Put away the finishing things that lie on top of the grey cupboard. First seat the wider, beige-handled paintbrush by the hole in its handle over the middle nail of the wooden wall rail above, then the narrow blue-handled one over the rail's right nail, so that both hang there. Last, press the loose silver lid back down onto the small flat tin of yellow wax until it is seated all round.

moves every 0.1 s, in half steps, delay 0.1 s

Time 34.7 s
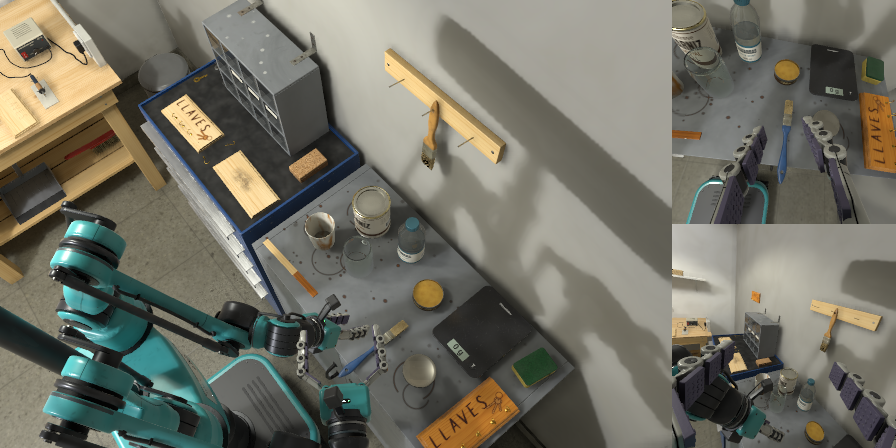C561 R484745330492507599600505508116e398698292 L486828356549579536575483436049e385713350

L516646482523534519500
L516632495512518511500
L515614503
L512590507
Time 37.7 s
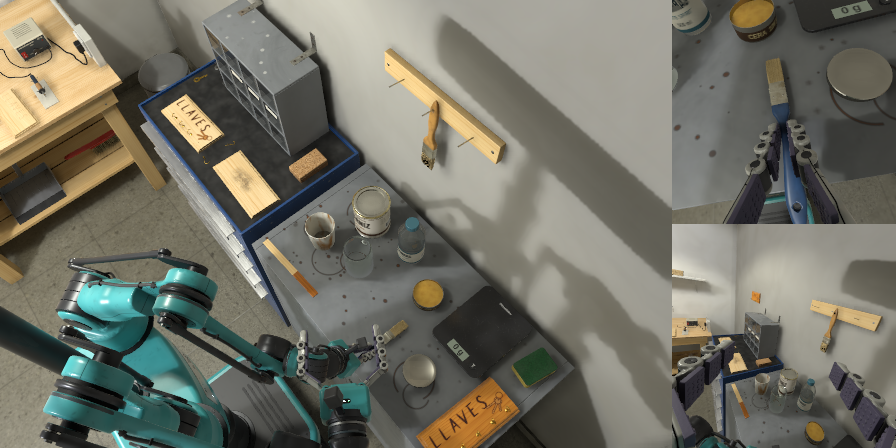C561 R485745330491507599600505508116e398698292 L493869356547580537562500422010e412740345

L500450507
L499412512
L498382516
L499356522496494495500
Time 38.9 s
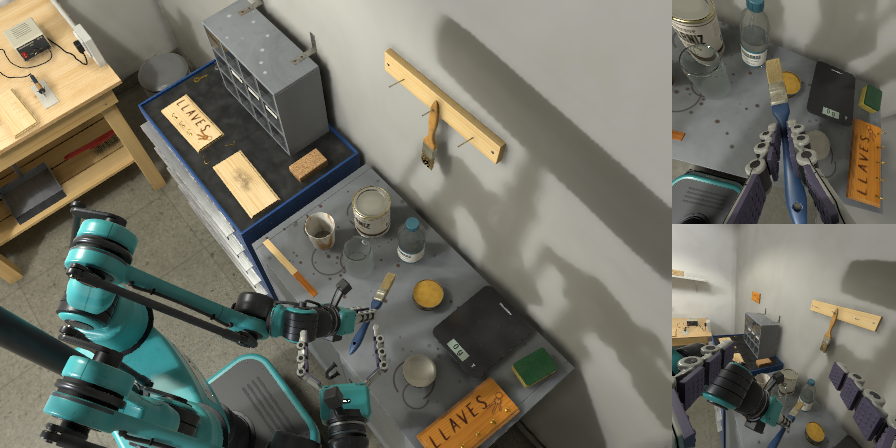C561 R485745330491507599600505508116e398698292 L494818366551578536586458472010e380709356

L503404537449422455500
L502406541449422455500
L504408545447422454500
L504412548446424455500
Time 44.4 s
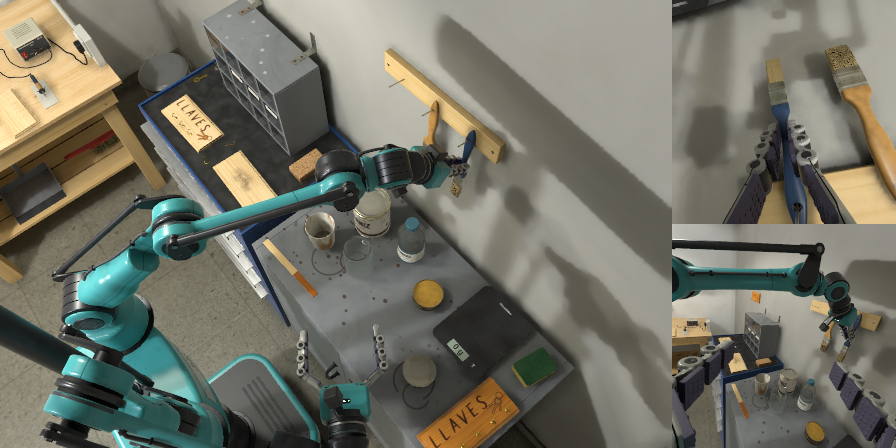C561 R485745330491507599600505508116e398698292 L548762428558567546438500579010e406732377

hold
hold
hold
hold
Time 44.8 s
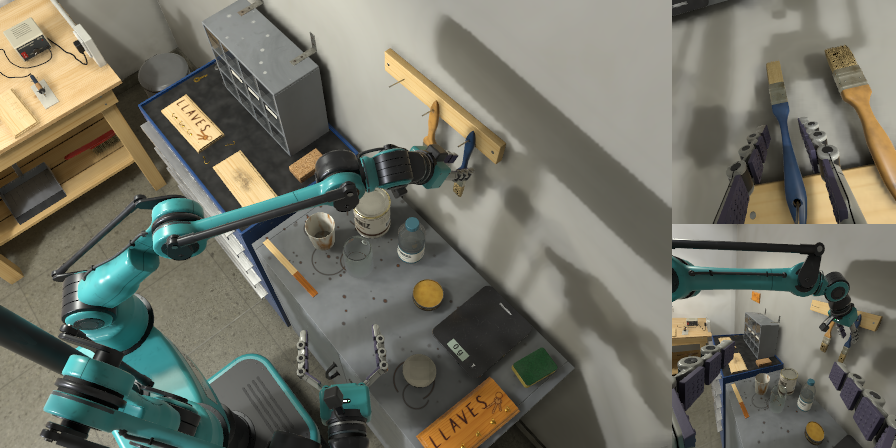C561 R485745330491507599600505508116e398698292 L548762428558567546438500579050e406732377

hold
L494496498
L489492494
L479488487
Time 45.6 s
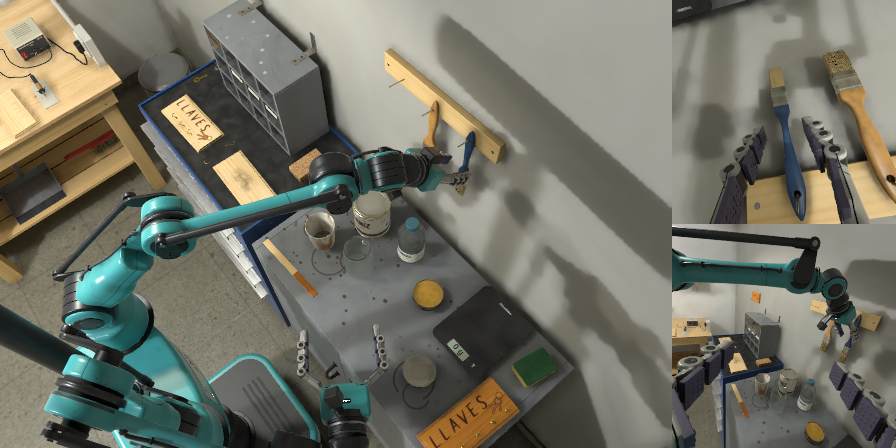C561 R485745330491507599600505508116e398698292 L543760424558567546438500579050e399723374

L430464451
L452476467
L475488484
hold
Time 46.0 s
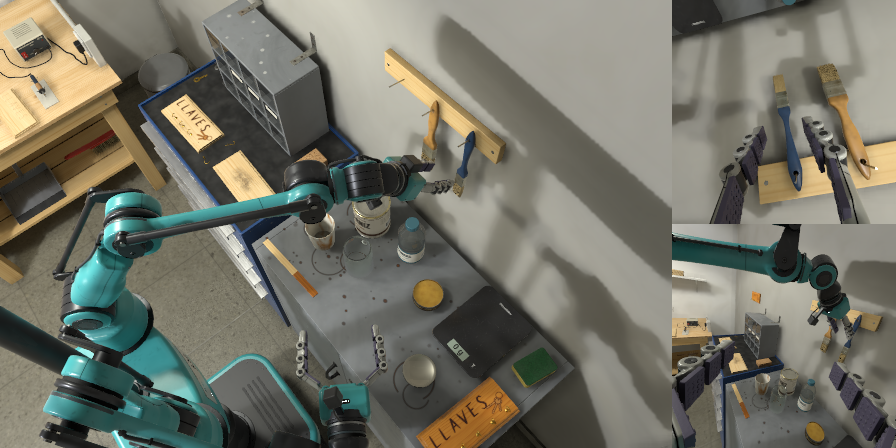C561 R484745330491507599600505508116e398698292 L534755416559567546438500579050e390715371

hold
hold
hold
hold
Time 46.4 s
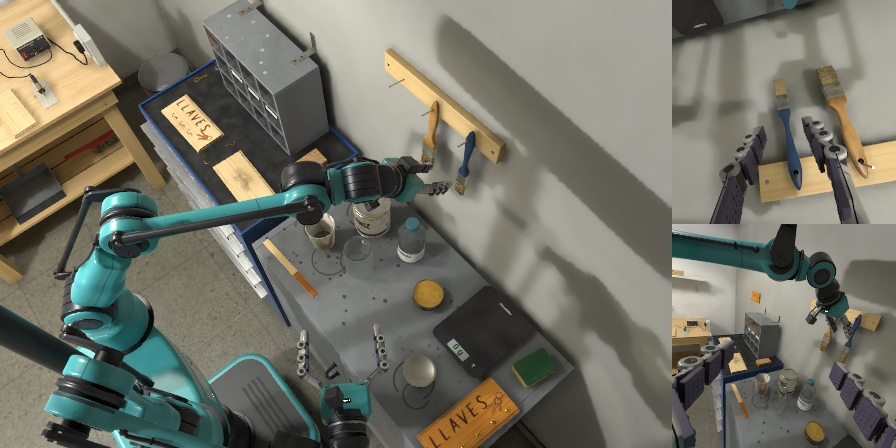C561 R485745330491507599600505508116e398698292 L533755416558567546438500579050e390715371

hold
hold
L487510481498502499500
L475526457492502497500
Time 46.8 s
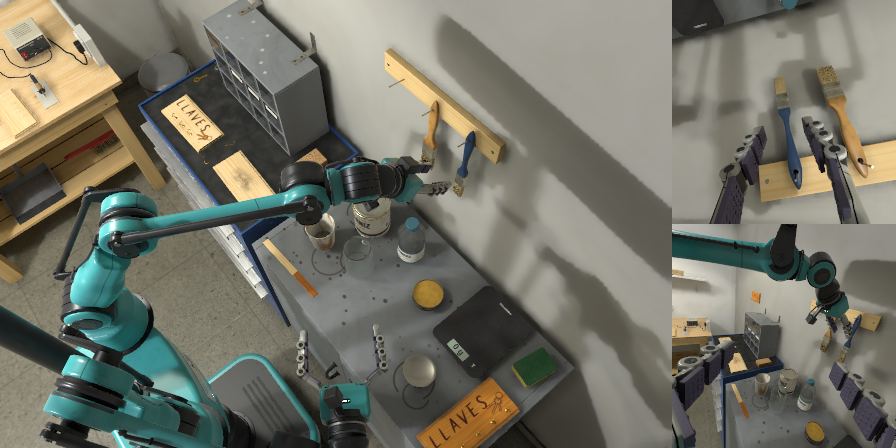C561 R485745330491507599600505508116e398698292 L533755416558567546438500579050e390715371

L457546424483498493500
L445562400468490489500
L437572387449478485500
L436578381431466482500
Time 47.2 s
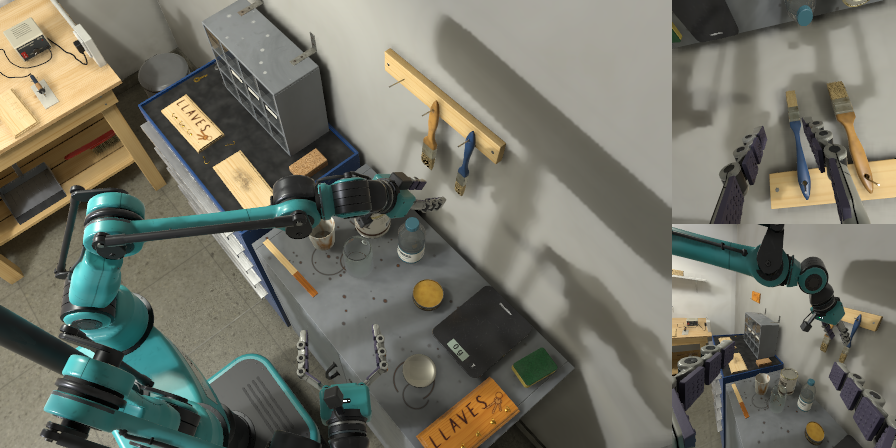C561 R484745330491507599600505508116e398698292 L528763405560569541437510577050e381709367

L438584382421458482500
L443588386415452484510
L447592389414450489500
L455596392414448492519
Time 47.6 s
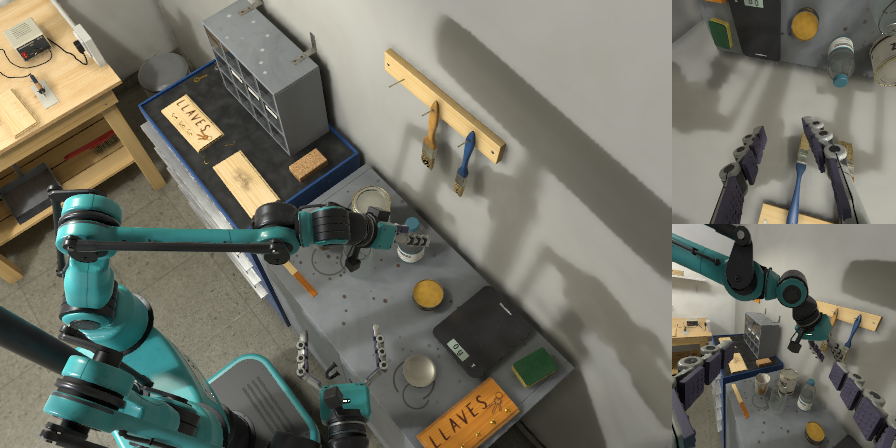C561 R485745330491507599600505508116e398698292 L519777386561575525426544550051e375706365

L464604397414446496500
L472610403414446499508
L482616410414444502500
L491620418416444506508
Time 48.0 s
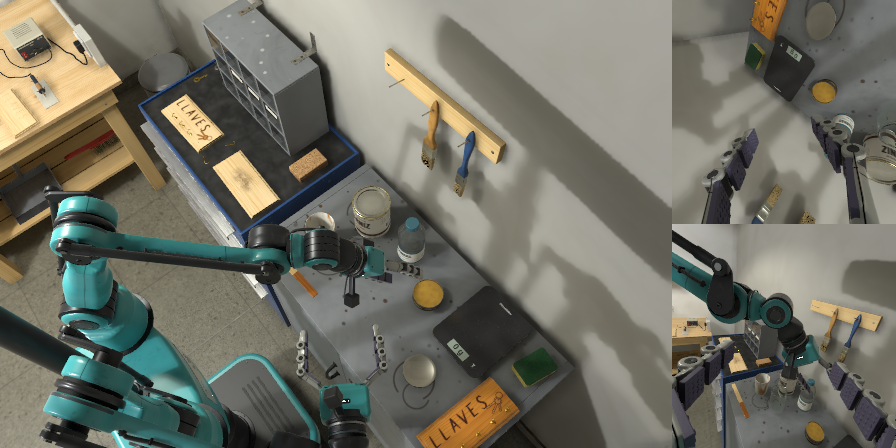C561 R485745330491507599600505508116e398698292 L514793370560580507420560503077e377707364

L499624424417442508500
L505628432417442511508
L511630438418442514500
L514632443420442518509
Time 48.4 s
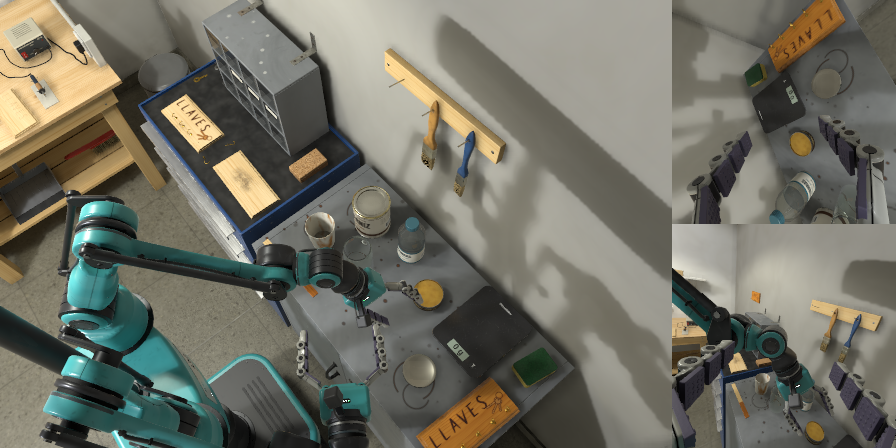C561 R485745330492507599600505508116e398698292 L514813359558580489425548454094e388713364

L519638447423444520500
L521644451427450521503
L525646456441460519500
L526642462458474514500
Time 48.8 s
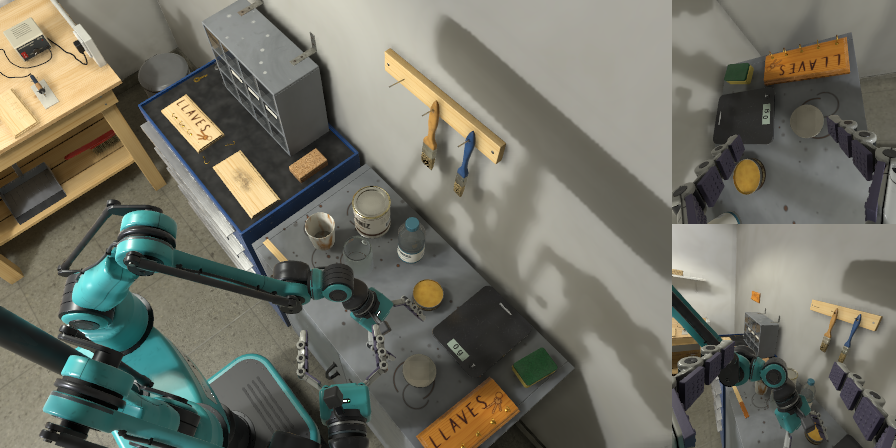C561 R485745330492507599600505508116e398698292 L518835350557578473442515420105e403726365

L524628471476486509500
L521612475
L516590482
L512570487
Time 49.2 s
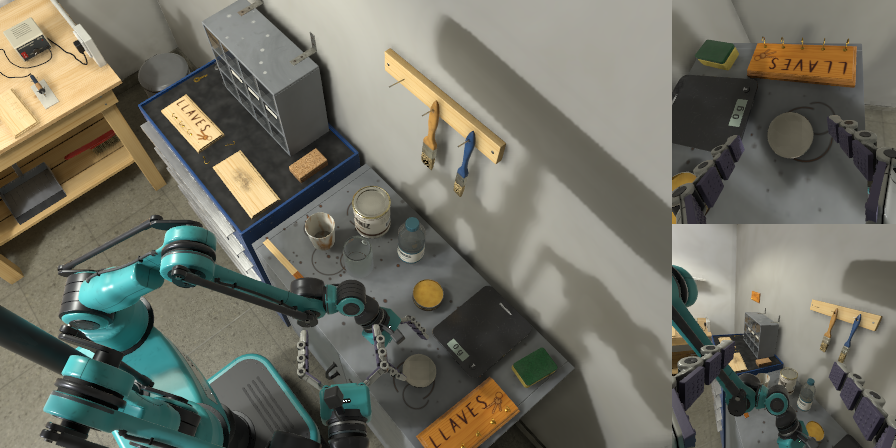C561 R485745330492507599600505508116e398698292 L522856345555576467448500414106e414741365

L508544493500500500500
hold
hold
hold
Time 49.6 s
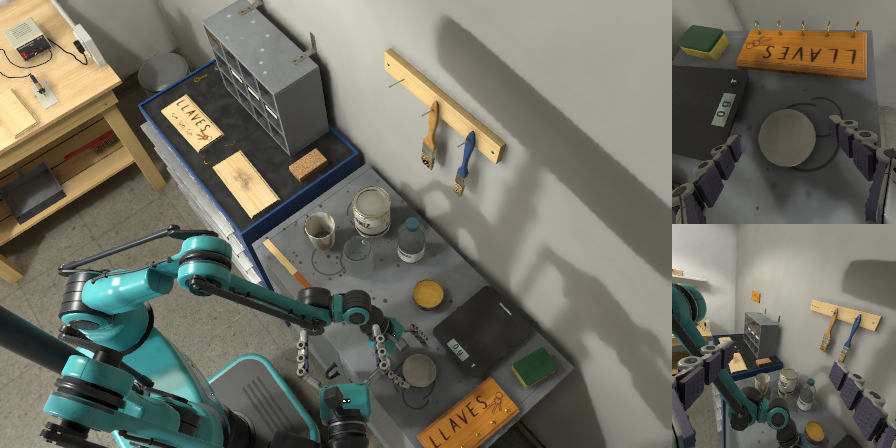C561 R485745330492507599600505508116e398698292 L524863344555576467449500414106e417746364

hold
L501510498
L505524496
L508534496
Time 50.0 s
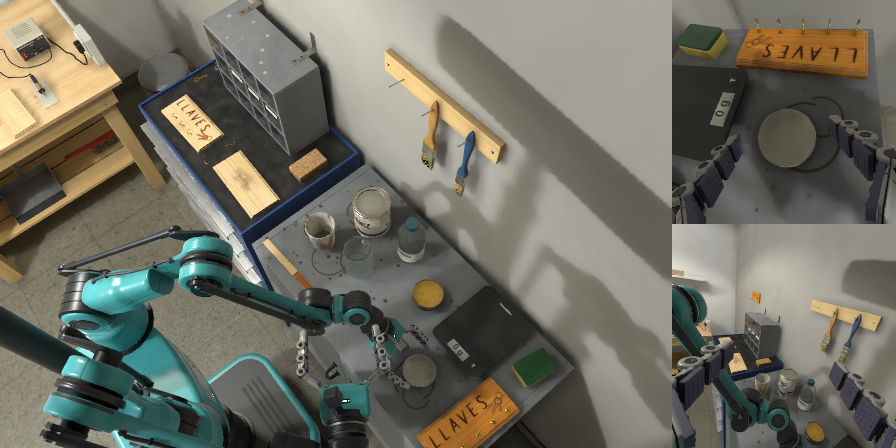C561 R484745330491507599600505508116e398698292 L524865344555576467448500414105e418748364

L508534496
L505524496
L502514497
hold
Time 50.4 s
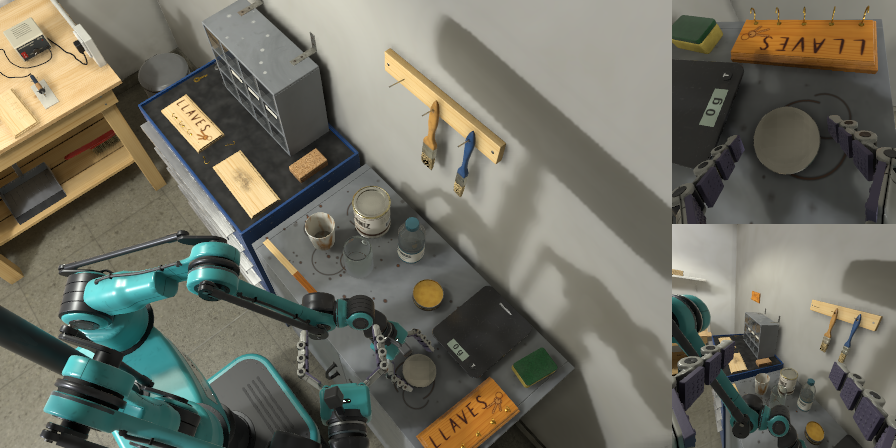C561 R485745330491507599600505508116e398698292 L526870343555576467448500414106e420752364

hold
L497498500
L497498500500500500464
hold
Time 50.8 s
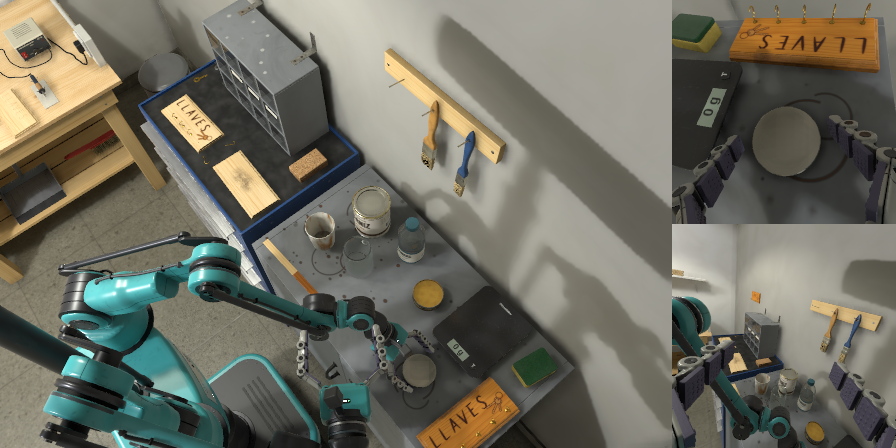C561 R485745330491507599600505508116e398698292 L526870343555576467448500414105e420753364

hold
hold
hold
hold
L498478503
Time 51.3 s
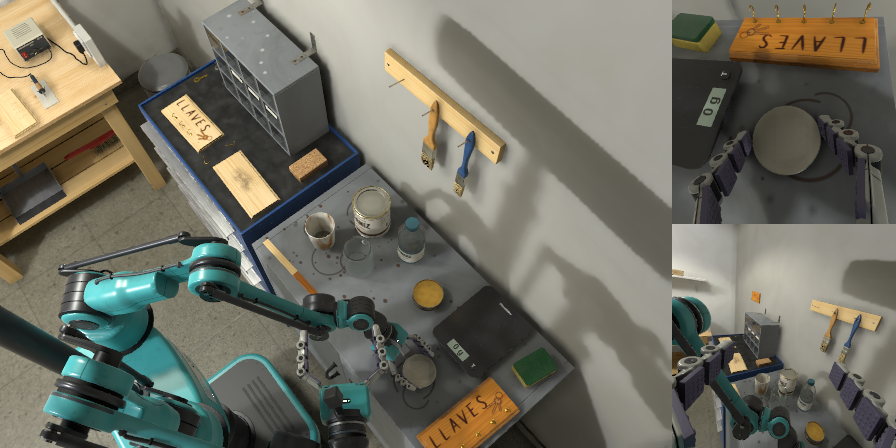C561 R485745330491507599600505508116e398698292 L526870343555577467448500414087e420753364

L498456506500498500500
L497420515500494500500
L491398528500486500500
L486402567500470500500
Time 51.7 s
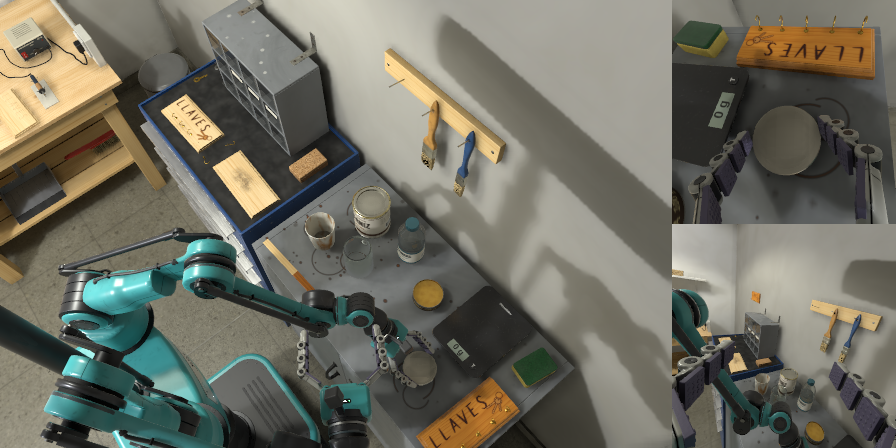C561 R485745330491507599600505508116e398698292 L526861345556577468451500413087e417745364

L478424608500452500500
L475458638498440499500
L472486649498436499500
L472502639501444498500
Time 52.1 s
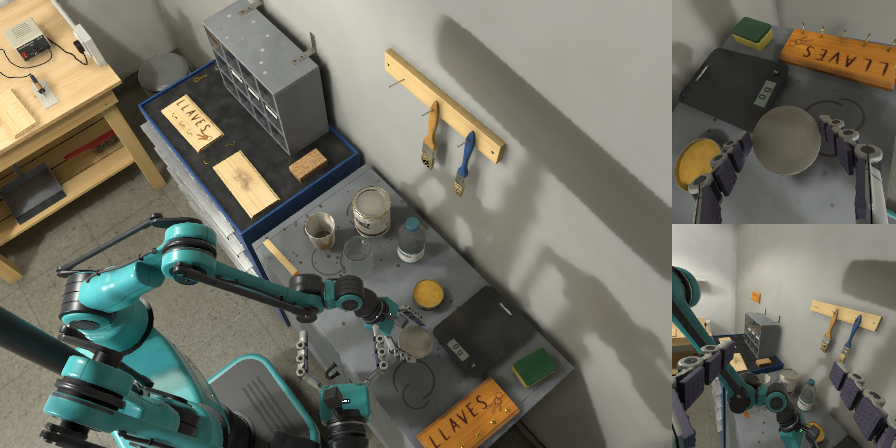C561 R484745330491507599600505508116e398698292 L522853363562577484476499403087e411736368

L476508624503452500500
L480508597503468500500
L484508575502480501500
L488504546
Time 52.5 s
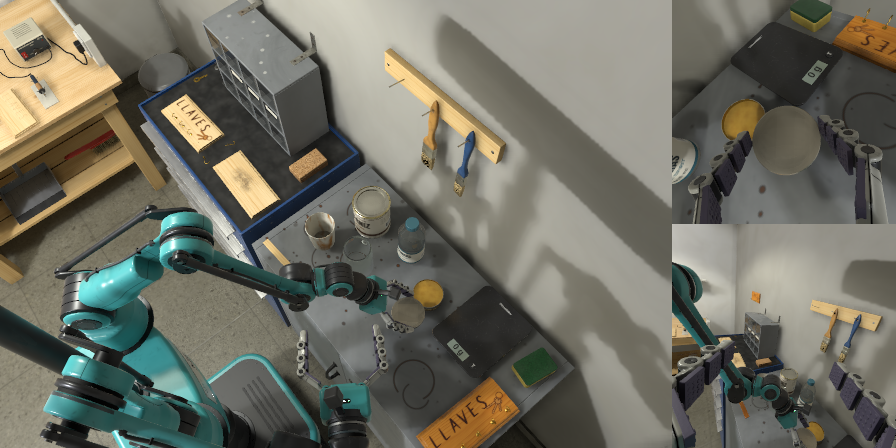C561 R485745330491507599600505508116e398698292 L519854380564577497497500400087e410736372

L493502527
L496498509500498500500
hold
hold
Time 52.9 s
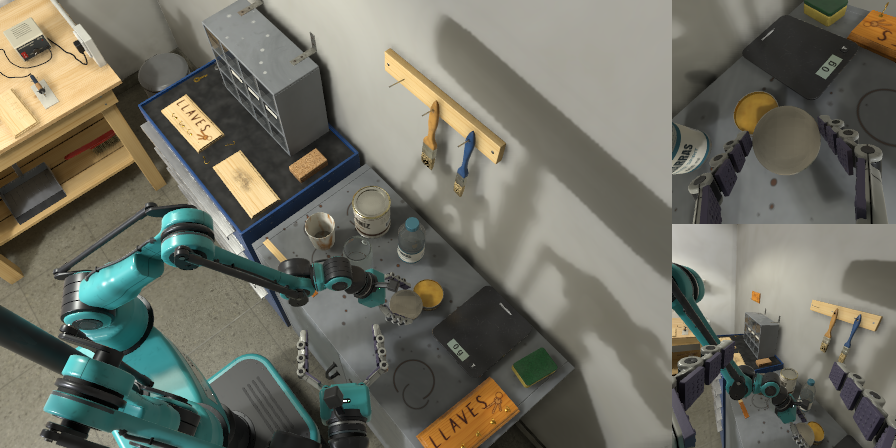C561 R485745330491507599600505508116e398698292 L519855383564577499499500400087e410736374

hold
L510500510
L523502519
L541506532
L550506540
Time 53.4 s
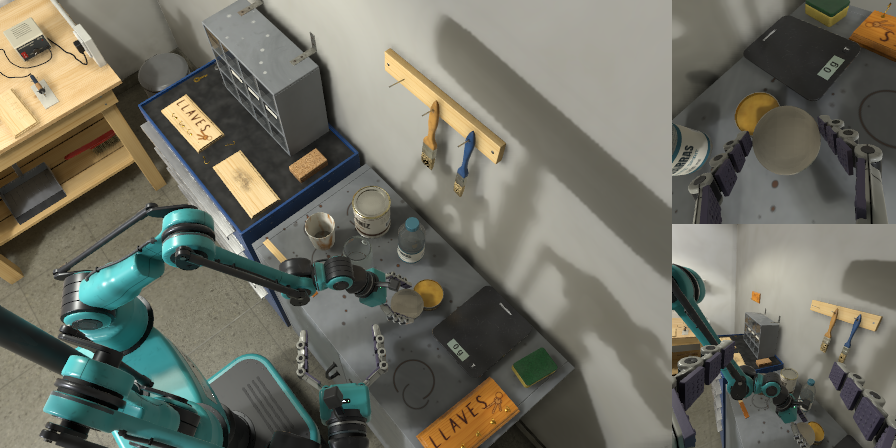C561 R484745330491507599600505508116e398698292 L521855385564577499499500400087e411738375

L555508543
L554508542
L547510537
L539514531
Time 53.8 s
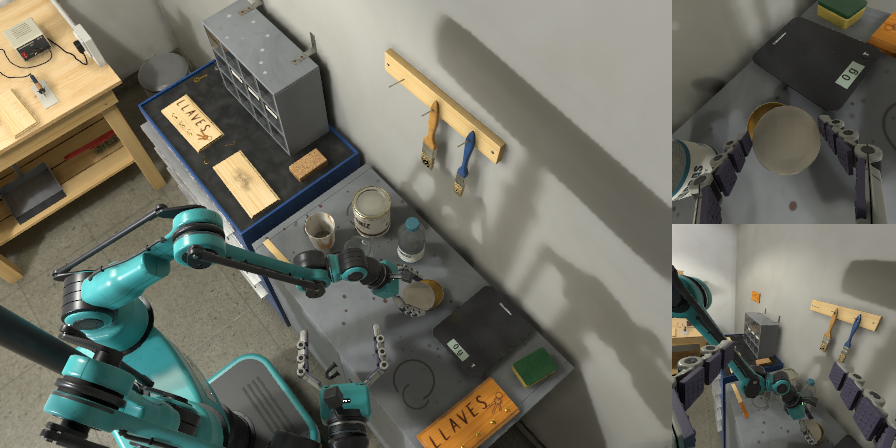C561 R485745330492507599600505508116e398698292 L530857391564577499499499400087e414744378

L528518523
L517520515
L507518508
L500514503
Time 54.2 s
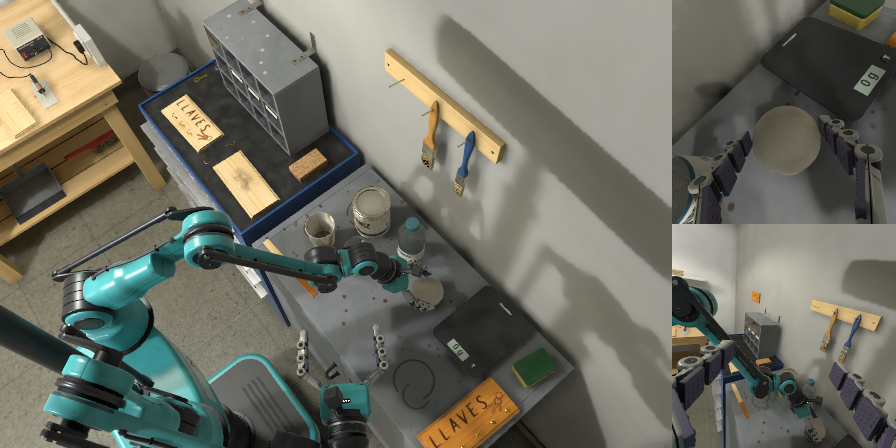C561 R485745330492507599600505508116e398698292 L534861395564577499499500400087e417749379

L497510500
L497508500
L497508500
L497508500
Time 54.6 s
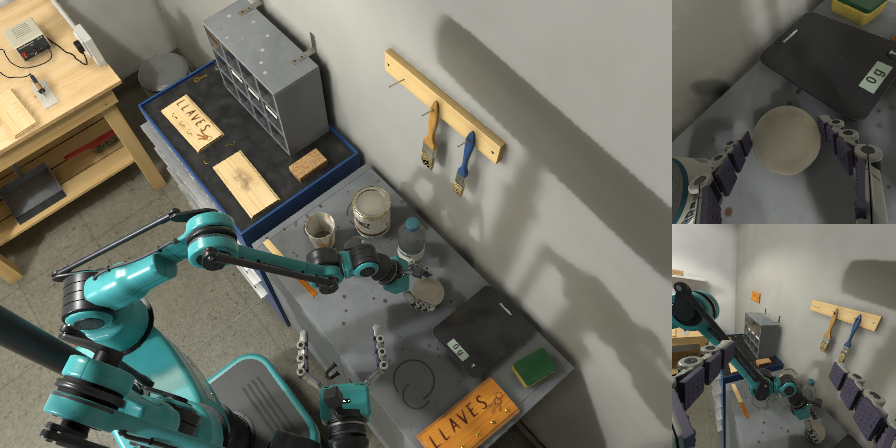C561 R485745330491507599600505508116e398698292 L534863395564577499499500400087e417751380

hold
hold
hold
hold
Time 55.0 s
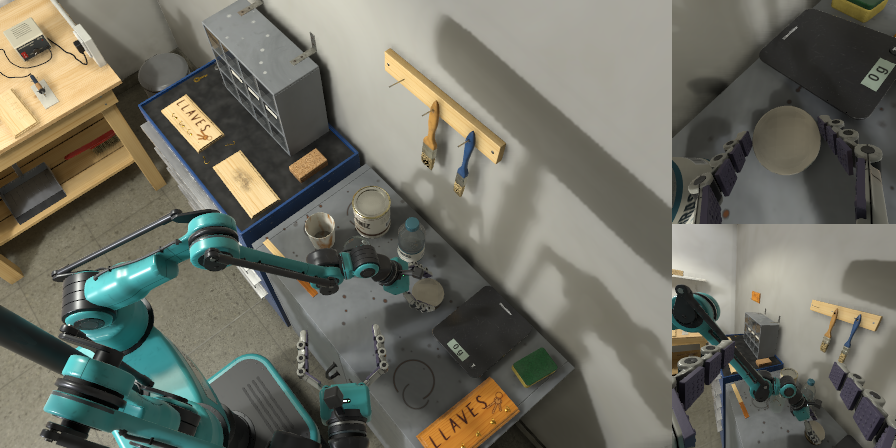C561 R485745330491507599600505508116e398698292 L534864395564577499499500400087e418751380

L497502500
L498506499
L498510499
L498512499
L498516499
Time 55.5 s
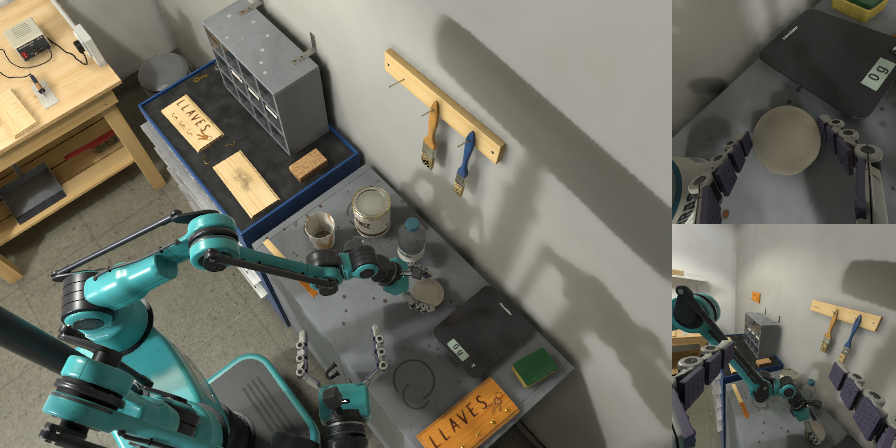C561 R484745330491507599600505508116e398698292 L534865395565576499499500400087e418752380

hold
L498516499
hold
hold
L498506499
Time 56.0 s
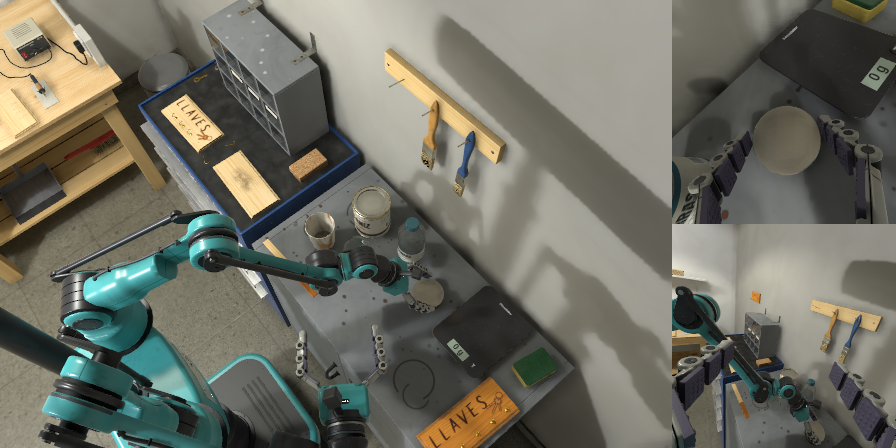C561 R484745330491507599600505508116e398698292 L534865395565576499499500400087e418752380

L498498499500500503519
L498496499
hold
L497494500
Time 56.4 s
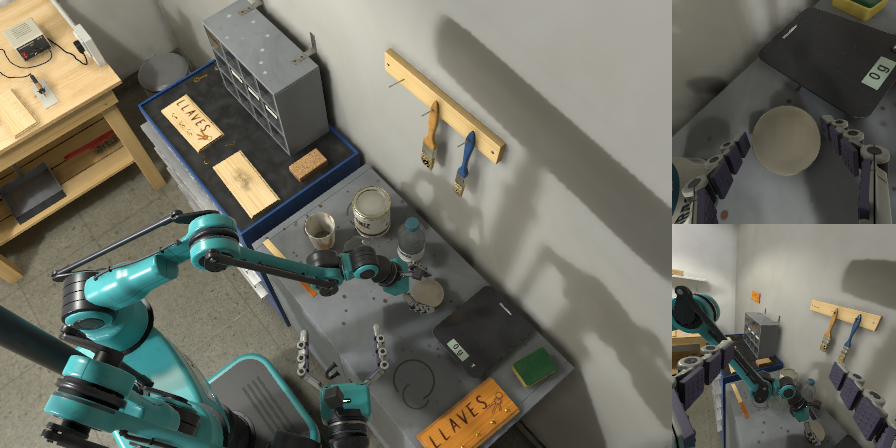C561 R485746330491507599600505508116e398698292 L535865395564577499499500400106e418752379

hold
L494492501
L496490502
L493478500
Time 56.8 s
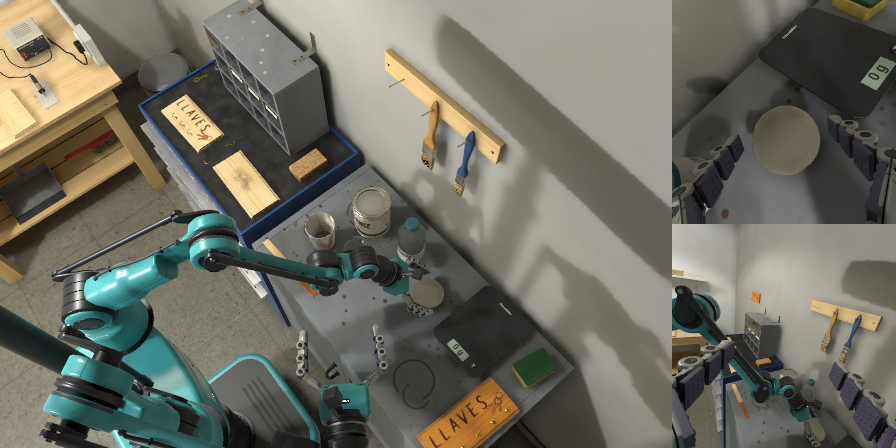C561 R485745330491507599600505508116e398698292 L534864395564577499499500400106e418751379

L487462501498500499510
L480434500
L473408500
L467384501500500500500
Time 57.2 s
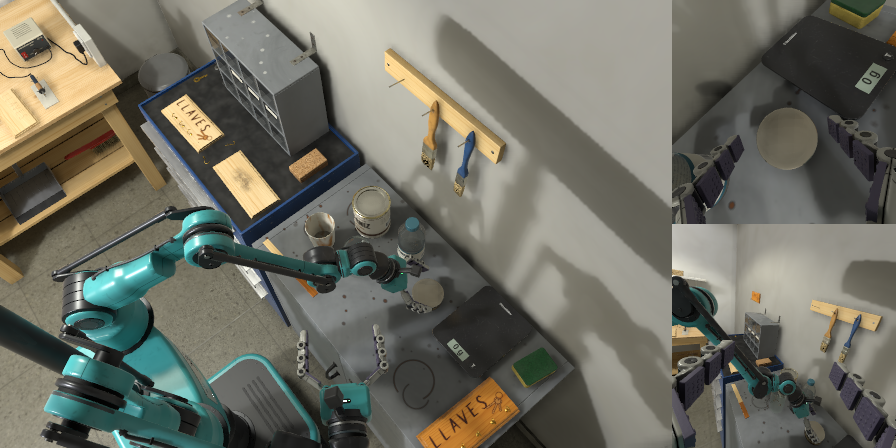C561 R485745330491507599600505508116e398698292 L532857395564577499499500400116e414744379

L464372501
L462368502
L464372501
L467390501
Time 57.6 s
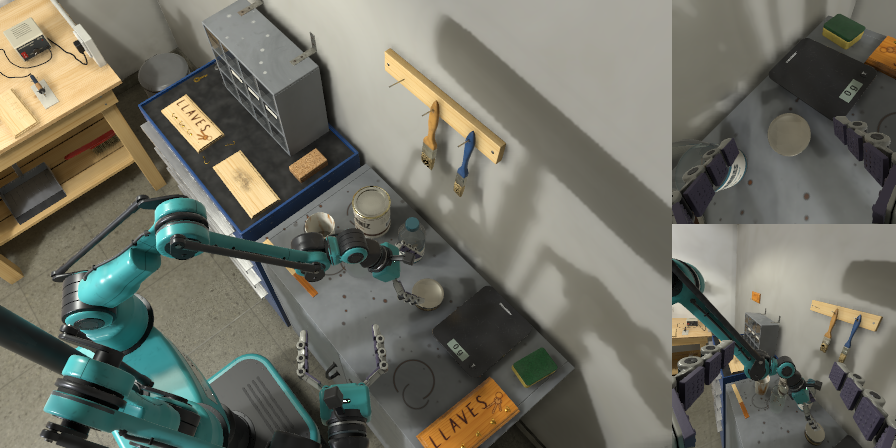C561 R485745330491507599600505508116e398698292 L527837395564577499499500400116e405730377

L474412501
L483442503
hold
L494486501
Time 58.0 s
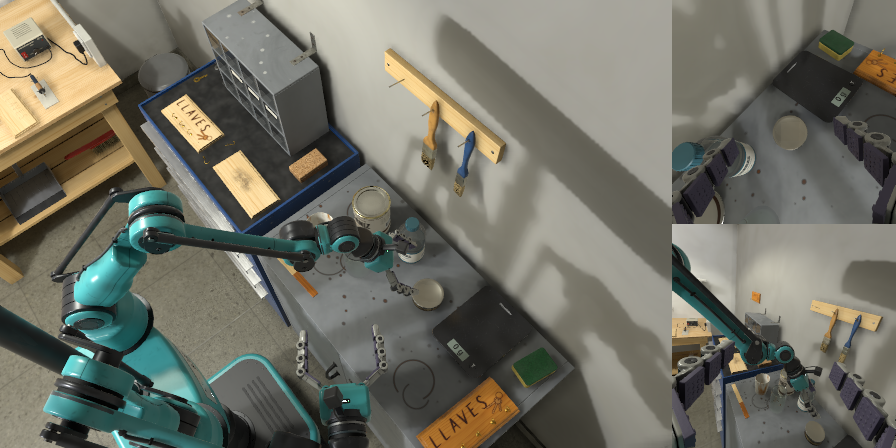C561 R484745330491507599600505508116e398698292 L524826395564577499499500400116e398723376

hold
hold
hold
hold
